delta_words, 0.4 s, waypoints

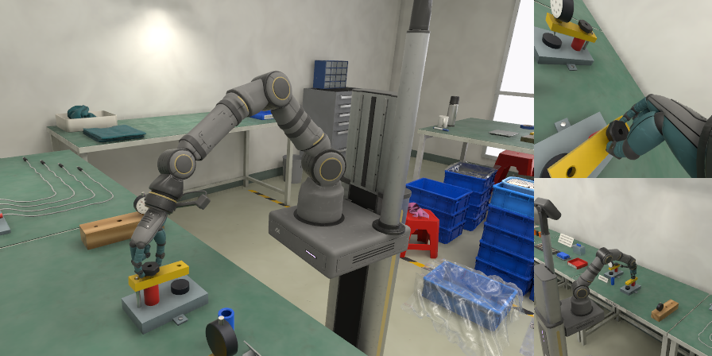R -222 416 650, 0 100 2, -49 2 -87, 20, tips 11 16 104, 12 61 105, 6 36 58. Base. Camera 1324, 1 32 95, 100 -3 0

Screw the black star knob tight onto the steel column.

R left 1 up 1 away 1 tipnear 1 cw 46 tipleft 1 close 15t503516497i503483495m500500497 B501500500
